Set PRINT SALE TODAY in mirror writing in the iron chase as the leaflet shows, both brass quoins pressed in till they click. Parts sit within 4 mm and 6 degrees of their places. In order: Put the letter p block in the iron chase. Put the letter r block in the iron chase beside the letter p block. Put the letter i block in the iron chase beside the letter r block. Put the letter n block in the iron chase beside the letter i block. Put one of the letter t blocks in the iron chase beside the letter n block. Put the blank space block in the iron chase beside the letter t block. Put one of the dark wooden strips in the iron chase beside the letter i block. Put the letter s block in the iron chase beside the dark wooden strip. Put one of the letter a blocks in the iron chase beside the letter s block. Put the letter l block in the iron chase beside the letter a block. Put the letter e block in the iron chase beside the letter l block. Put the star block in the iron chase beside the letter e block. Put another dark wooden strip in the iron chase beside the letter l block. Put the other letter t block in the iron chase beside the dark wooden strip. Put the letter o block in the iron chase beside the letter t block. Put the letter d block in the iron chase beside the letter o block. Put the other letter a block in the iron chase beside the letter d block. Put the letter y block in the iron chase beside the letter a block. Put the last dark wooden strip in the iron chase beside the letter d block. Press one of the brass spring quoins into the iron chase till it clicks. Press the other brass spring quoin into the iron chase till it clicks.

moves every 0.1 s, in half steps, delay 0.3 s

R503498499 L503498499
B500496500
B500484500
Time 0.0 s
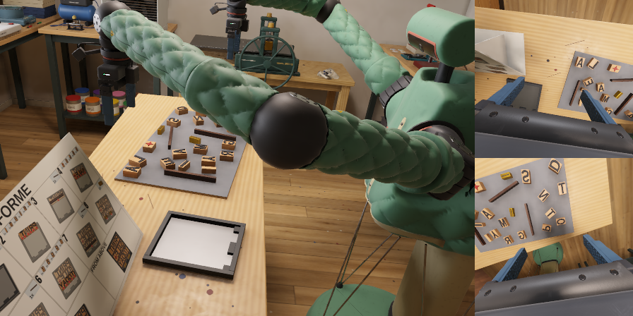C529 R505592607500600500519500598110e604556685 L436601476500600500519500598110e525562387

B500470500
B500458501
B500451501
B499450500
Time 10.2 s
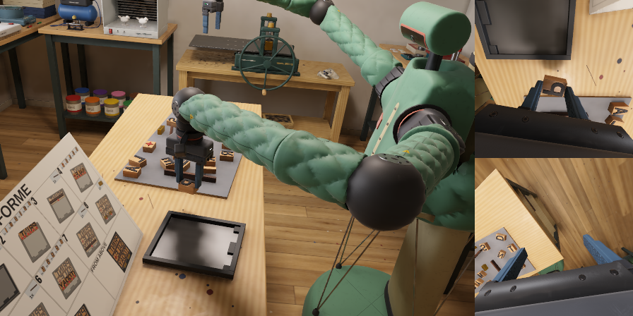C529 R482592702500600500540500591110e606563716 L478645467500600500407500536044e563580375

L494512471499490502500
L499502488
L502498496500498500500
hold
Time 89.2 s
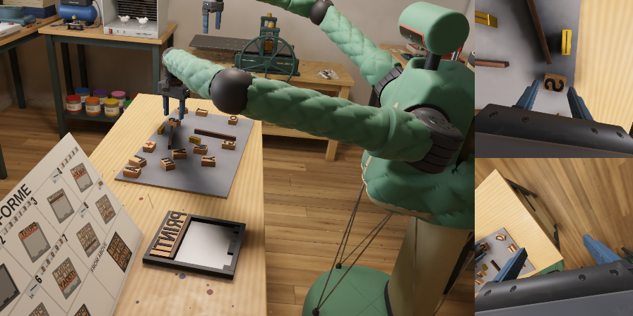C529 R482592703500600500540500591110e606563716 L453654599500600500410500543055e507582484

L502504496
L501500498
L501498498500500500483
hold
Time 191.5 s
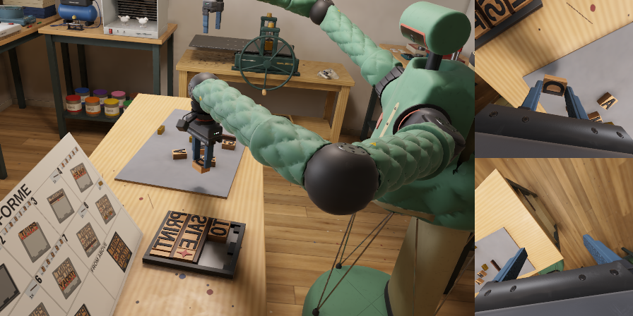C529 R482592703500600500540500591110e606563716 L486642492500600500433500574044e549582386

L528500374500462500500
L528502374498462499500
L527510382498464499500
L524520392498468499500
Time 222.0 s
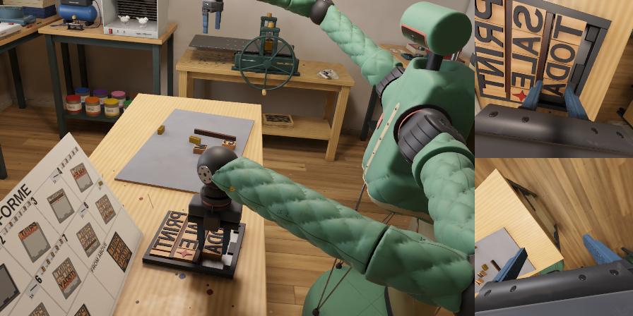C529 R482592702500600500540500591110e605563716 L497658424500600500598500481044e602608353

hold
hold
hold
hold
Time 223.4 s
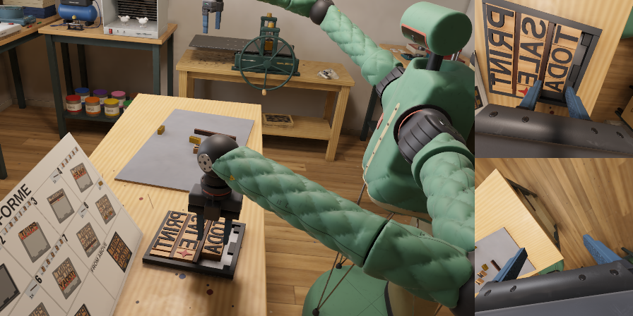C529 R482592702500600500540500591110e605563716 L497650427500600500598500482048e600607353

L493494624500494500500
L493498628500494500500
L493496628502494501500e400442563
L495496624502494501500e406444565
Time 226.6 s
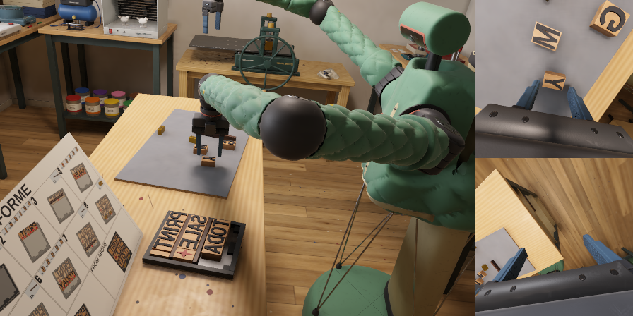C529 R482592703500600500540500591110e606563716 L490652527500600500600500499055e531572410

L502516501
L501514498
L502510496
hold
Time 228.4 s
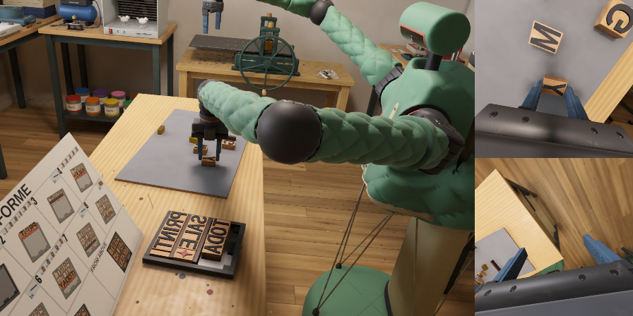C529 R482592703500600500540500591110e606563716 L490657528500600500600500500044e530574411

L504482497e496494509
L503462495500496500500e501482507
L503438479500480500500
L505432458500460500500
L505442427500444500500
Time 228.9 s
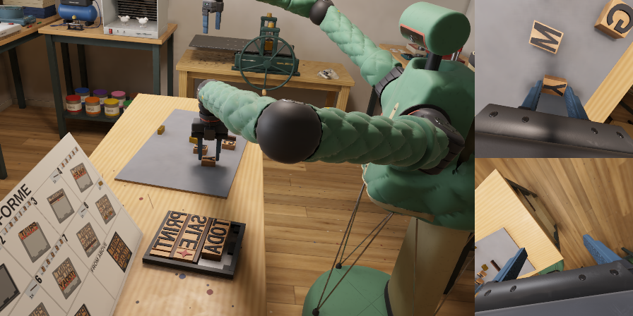C529 R482592703500600500540500591110e606563716 L490656528501600500600499500044e530573411

L506466405500434500500e551498436
L507486394500428500500e556508431
L507494399500430500500e553514437
L507498403498430499500e549522440
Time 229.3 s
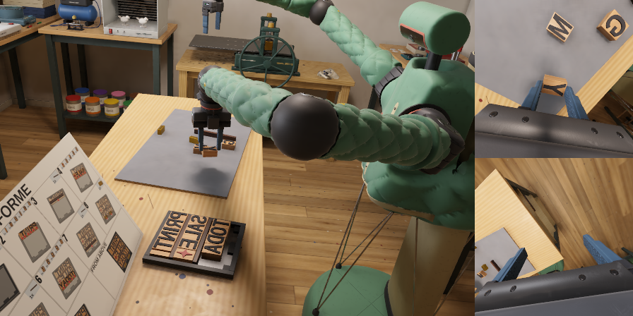C529 R482592703500600500540500592110e606563716 L490644520500600500597500525044e537569404

L506498405498430499500e549522446
L506496410500430500500e550522449
L508496410499430502500e550524453
L507498408497428501500e550528453
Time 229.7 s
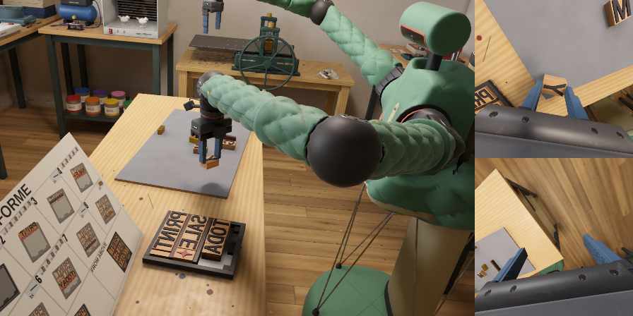C529 R482592703500600500540500591110e606563716 L491642499500600501572499570044e551572388

L507498412498430499500e547528458
L505498411500428500500e549528459
L505498411500430500500e550528462
L506496410500430500500
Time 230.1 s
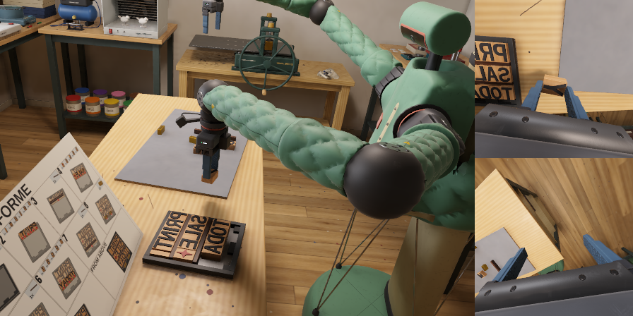C529 R482592702500600500540500591110e606563716 L492642480500600500528500596044e564577375

L508496410498430499500
L508496410498428499500
L506498410498430499500
L506500405500428500500
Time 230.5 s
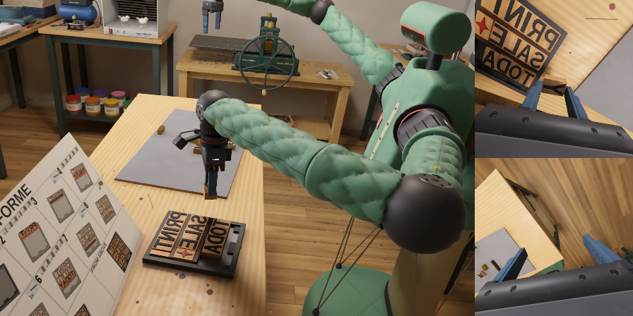C529 R482592702500600500540500591110e606563716 L493642462500600500477500597044e576584365

L508504406500430500500
L508512406497432501500
L508520410497438501500
L505524420498446499500
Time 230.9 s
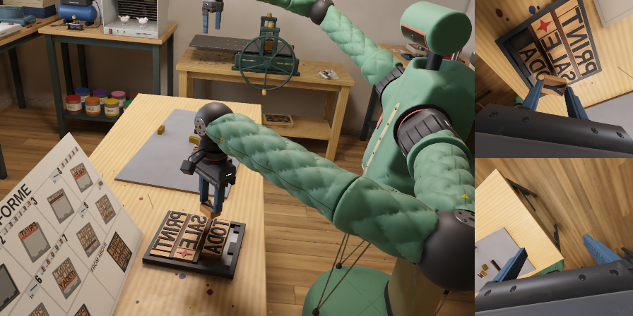C529 R482592702500600500540500591110e605563716 L494643442500600500432500573044e589595358

L506524434500456500500
L506518452500468500500
L505512471500480500500
L503504488
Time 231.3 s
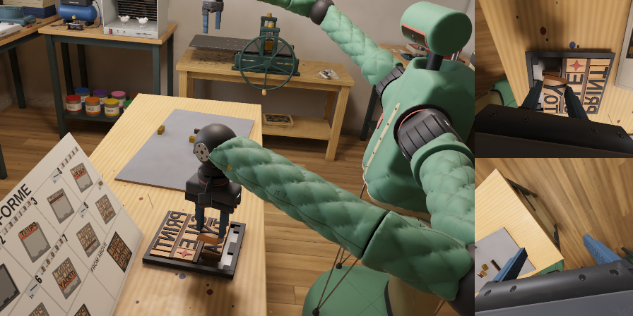C529 R482592702500600500540500591110e605563716 L495647423501600500406500535044e600605353

L502500496497498501500
L502496501
hold
hold
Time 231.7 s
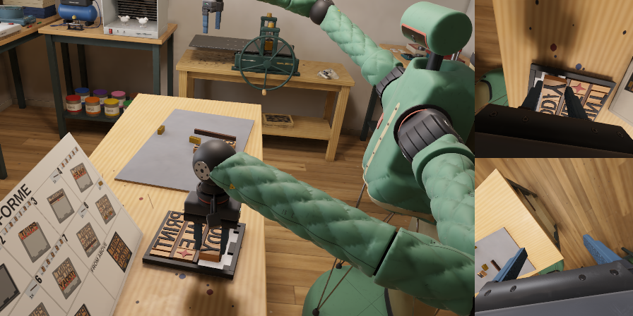C529 R482592702500600500540500591110e605563716 L496651416501600500402501519044e604608352

hold
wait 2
L504494506
hold
hold
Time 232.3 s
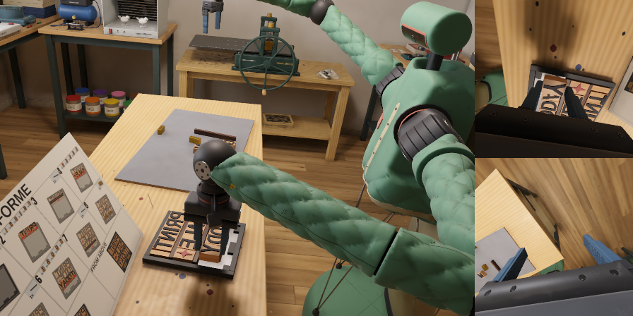C529 R482592702500600500540500591110e605563716 L496651415500600499402500519044e604608352

hold
L502498501
L502502501502500501500
L502506501502498501500
L502508501
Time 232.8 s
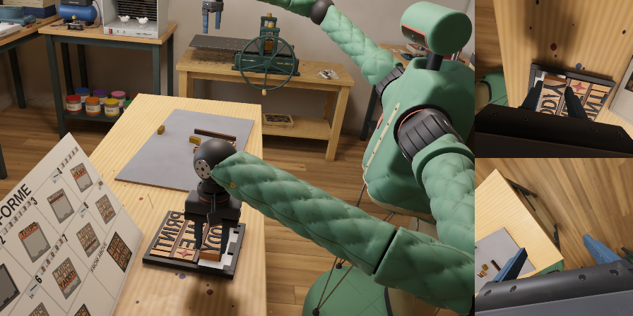C529 R482592702500600500540500591110e605563716 L496650416500600499402501519044e604608352

L501508503
L501506503
L503506504
L505504504
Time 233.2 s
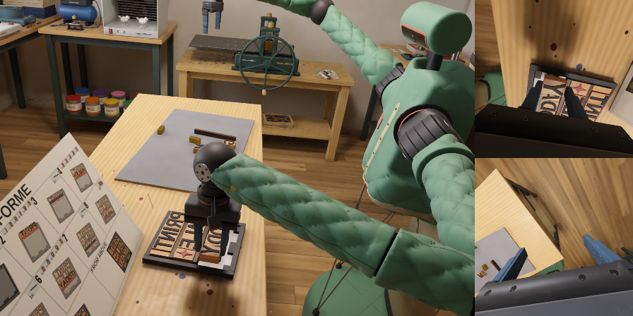C529 R482592702500600500540500591110e605563716 L496652416500600500402500518044e605609352

L504502506
L502502505
L503504504
L504506502
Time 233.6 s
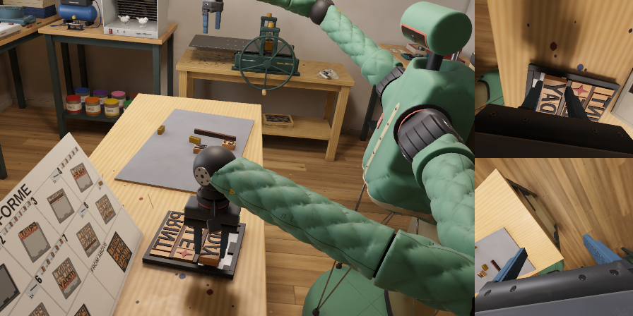C529 R482592702500600500540500591110e605563716 L496654416500600500402500518044e605609352

L502508501
L500508500
L500506500
L500504500
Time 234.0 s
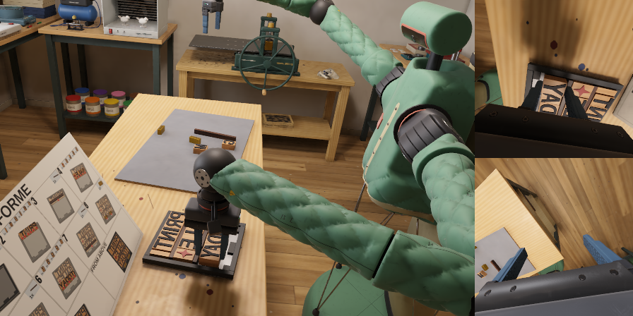C529 R482592702500600500540500591110e605563716 L496656417500600500402500518044e604609352

hold
L502498501
hold
hold
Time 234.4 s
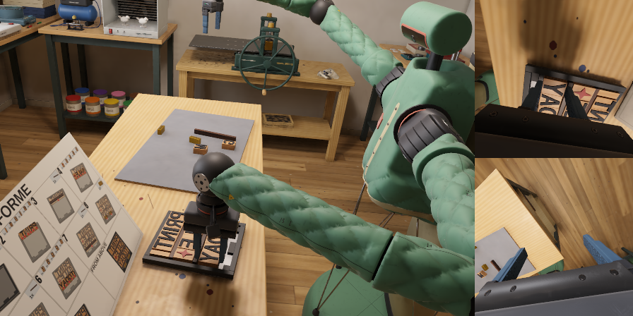C529 R482592702500600500540500591110e605563716 L495658417500600500402500518044e604609352

L502498501500500500510
L502496501500500500504
hold
hold
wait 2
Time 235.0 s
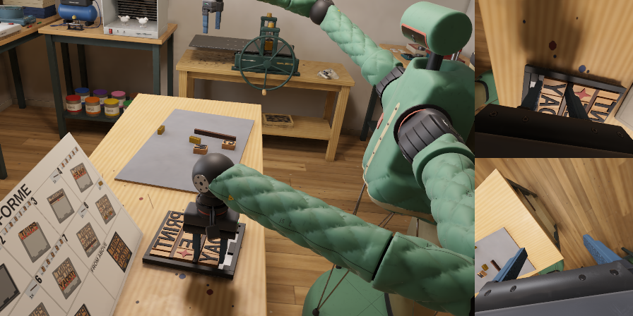C529 R482592702500600500540500591110e605563716 L495658417500600500402500518050e604609352

L504482502
L504464506500502500500
L502442523500508500500
L500432549500518500472
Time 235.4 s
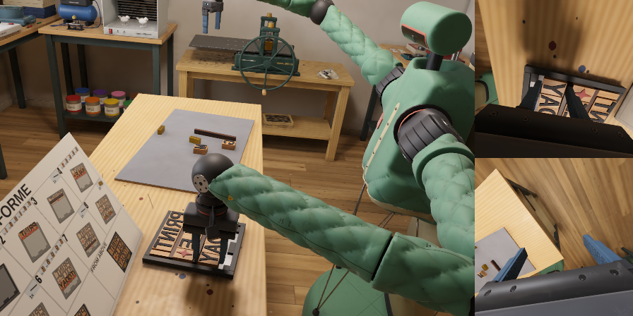C529 R481592702500600500540500591110e605563716 L495658417500600500402500518048e604609352

L501444585500526500500
L500468614500530500500e426438528
L500486627500534500500
L499492629500536500500
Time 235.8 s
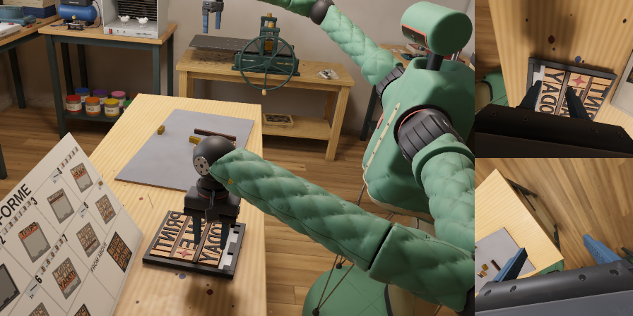C529 R482592702500600500540500591110e605563716 L495649421500600500403500524048e601606353

L501498630500536500500
L501498630502538501500e407438555
L500496631502540501500e406434561
L501496630502540501500e404440569
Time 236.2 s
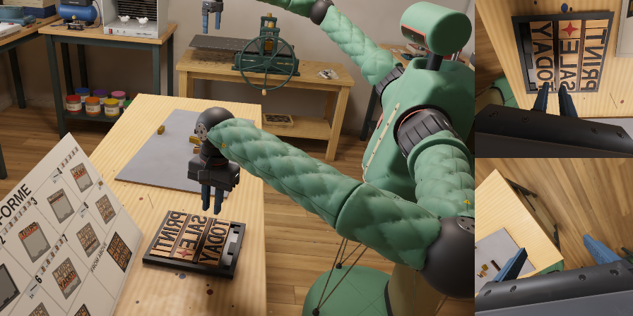C529 R481592702501600500540500591110e605563716 L495645446500600500411500547020e586594359

L501498630500540500500e400448578
L499498629502540501500e401456585
L499496631502542501500e402456592
L500498627502542501500e407462595
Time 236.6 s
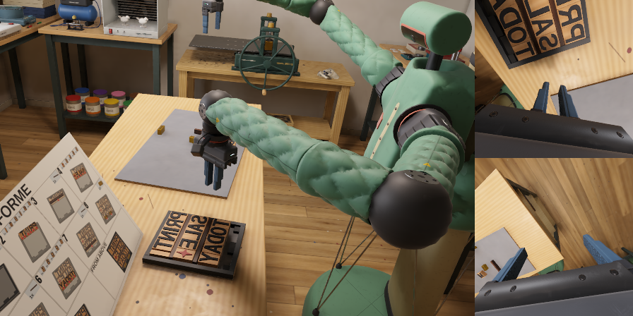C529 R482592702500600500540500591110e605563716 L495645473500600500428500569020e568582371

L501496630502542501500e408466602
L501496630502542501500e412470608
L499498624502540501500
L499496629502540501500
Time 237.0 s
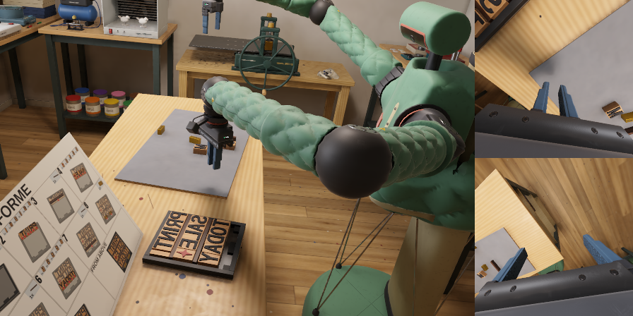C529 R481592703500600500540500591110e606563716 L494645500500600500451500587020e550572388

L500498627500540500500e423488621
L499498629500540500500e429490623
L499500624502536501500e437498620
L499502622502534501500e443506617
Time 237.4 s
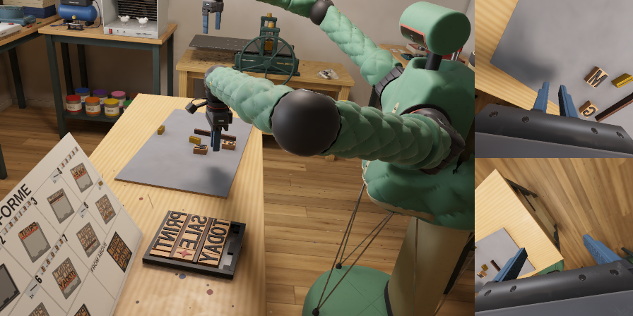C529 R482592703500600500540500591110e606563716 L494645528500600500479500598020e534567409

L500510618502534501500e447514619
L499518611502530501500e453520615
L499524593502524501500e461524599
L500524569502518501500e470526579
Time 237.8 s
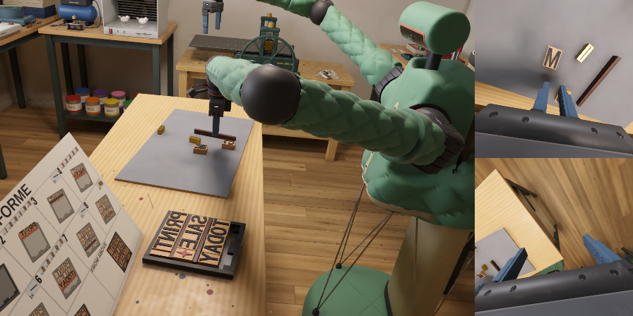C529 R482592703500600500540500591110e606563716 L494645555500600499507501600020e521564434

L502518546502514501500e479524557
L502512528502508501500e485520540
L501502512502504501500
L501500503
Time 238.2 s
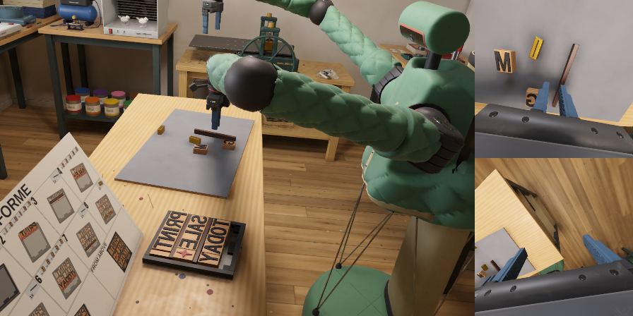C529 R481592703500600500540500592110e606562716 L493650575500600500525500597020e514567453

hold
hold
hold
hold
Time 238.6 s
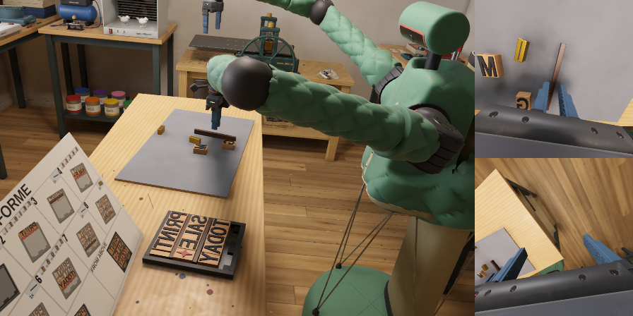C529 R482592703500600500540500591110e606562716 L493652579500600500529500596020e513568457

hold
hold
L502496496
L501498494
L501498494
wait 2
L501504498
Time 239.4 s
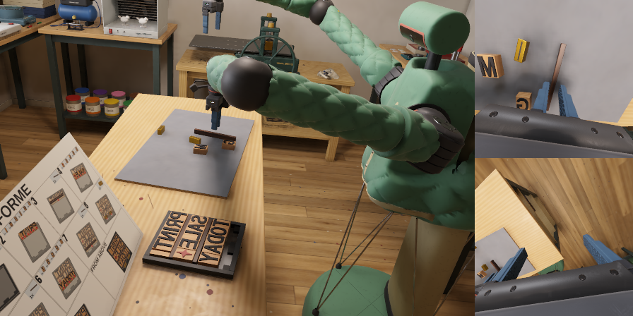C529 R482592703500600500540500591110e606563716 L493652579500600500529500596020e513568457

L501510498498500499500
L501516498
L503518499
L504516497
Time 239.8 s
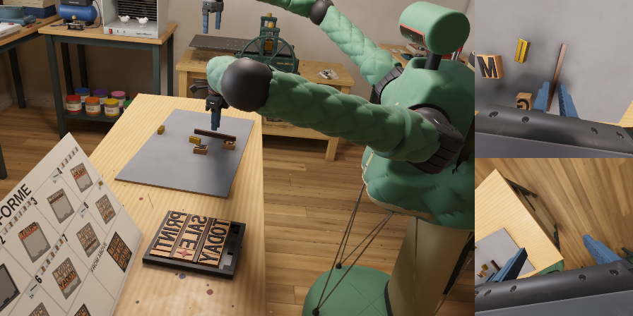C529 R482592703500600500540500591110e606563716 L493653579500600500529500596020e513569456

L502510496
L501504498
L501500498
hold
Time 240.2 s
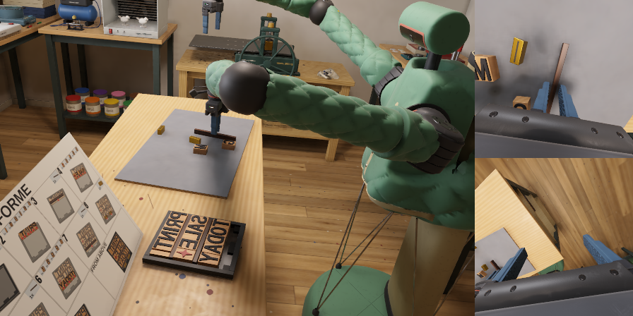C529 R482592703500600500540500591110e606563716 L493657579500600499529500596020e512571457

L501498498500502500487
hold
hold
hold
